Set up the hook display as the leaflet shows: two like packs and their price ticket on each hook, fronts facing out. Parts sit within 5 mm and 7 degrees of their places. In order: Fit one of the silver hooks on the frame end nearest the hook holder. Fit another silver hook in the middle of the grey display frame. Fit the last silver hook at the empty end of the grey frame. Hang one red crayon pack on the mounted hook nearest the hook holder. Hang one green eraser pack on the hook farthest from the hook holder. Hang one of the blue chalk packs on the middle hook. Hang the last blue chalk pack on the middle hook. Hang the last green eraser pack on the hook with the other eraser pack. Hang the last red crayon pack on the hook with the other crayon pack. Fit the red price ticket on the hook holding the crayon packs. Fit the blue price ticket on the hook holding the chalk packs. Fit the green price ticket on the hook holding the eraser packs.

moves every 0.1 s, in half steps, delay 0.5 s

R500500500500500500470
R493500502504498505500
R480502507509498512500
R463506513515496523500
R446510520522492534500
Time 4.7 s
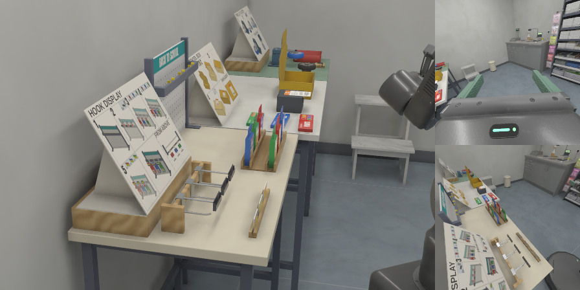C520 R640584575576507565565504424110e609506486

R433510523526492542500
R426512523527492547500
R421512519528492550500
R418512517525492551500
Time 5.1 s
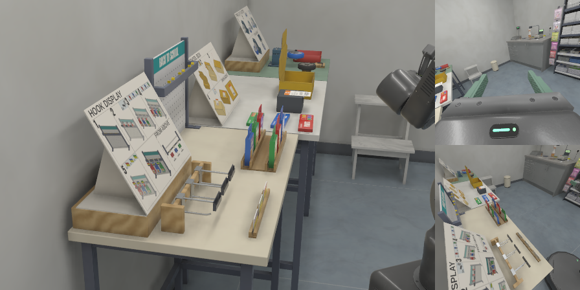C520 R637584576574509566565512425080e609506486

R416510513522492551500
R416510510521494553500
R412512505519496551500
R409512502518496553500
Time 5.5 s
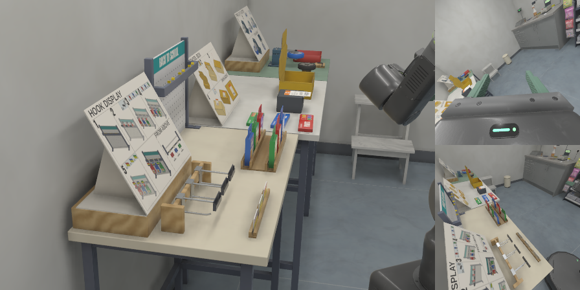C520 R622587581566517573560547435080e606506486

R410512498515496553500
R409510492513496554500
R407510488510498554500
R406510486509498556500
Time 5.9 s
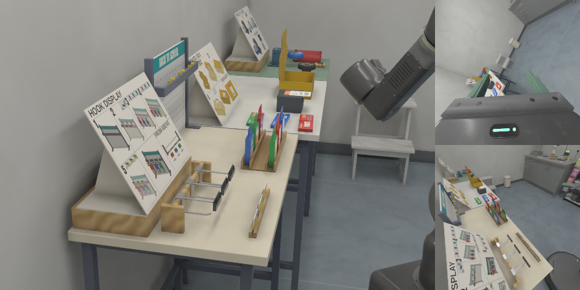C520 R606589584555526579541574447080e603506486

R405510480506498556500
R405510475504500555500
R404508469500502554500
R404508465497502555500
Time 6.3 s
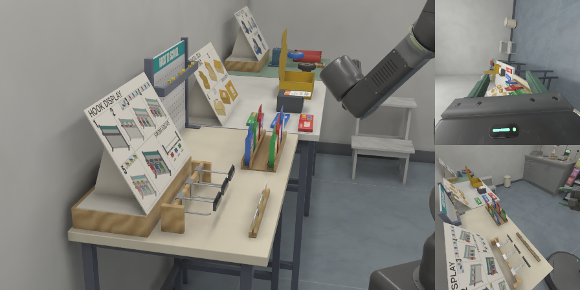C520 R583592583539536585504591460080e600506485

R405508460497502555500
R404508455494504555500
R406506449491504553500
R407506444488504553500
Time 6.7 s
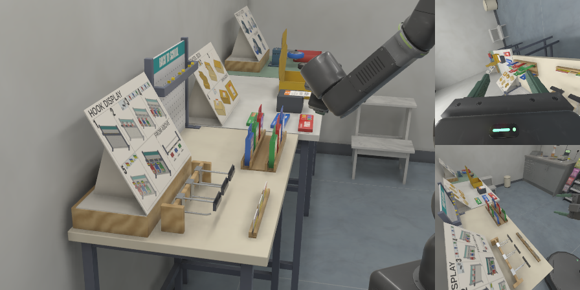C520 R565594580525543587470588464080e597506483

R411506439485504551500
R411504435482504551500
R415504430480506550500
R421502429480506545500
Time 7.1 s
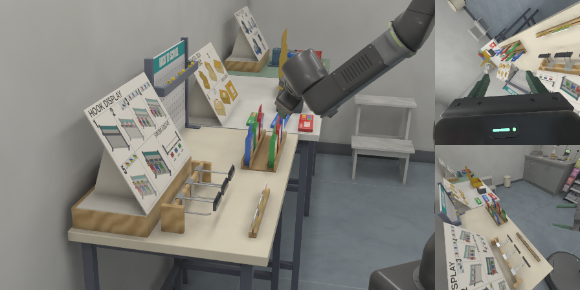C520 R540596570505553585432564464080e595506481

R435500440481504536500
R456500455485504527500
R477500473491502516500
R493500490
